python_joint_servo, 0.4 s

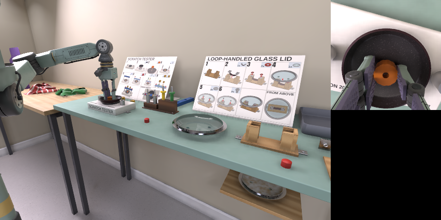R joints -46 103 74 110 72 100 113, 661 -82 71, 0 0 -100, 0 -100 0, 29. Torso joints 613. Base. Camera -68 -664 274, 89 33 -31, 34 -94 -2
arm.servo_j([-0.809, 1.799, 1.292, 1.912, 1.255, 1.748, 1.979])
arm.gripper.move(0.029)
torso.move(0.613)
base.move(0.000, 0.000, 0.000)

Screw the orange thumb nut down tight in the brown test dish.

arm.servo_j([-0.800, 1.764, 1.271, 1.911, 1.279, 1.781, 2.737])
arm.gripper.move(0.039)
